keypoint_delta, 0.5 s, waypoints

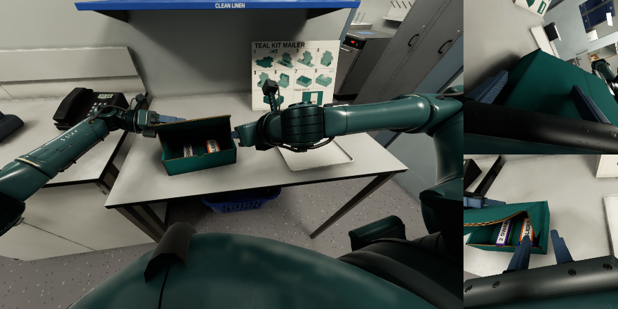R 29 275 353, -40 60 69, 88 4 48, 35. L -171 313 433, 95 27 18, 32 -73 -60, 110. Base. Head -17 46. Camera 416, 0 72 69, 100 0 0

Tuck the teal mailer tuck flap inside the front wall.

R586481544432480387390500427 L500500500500501500500501500 B500500500 E501499
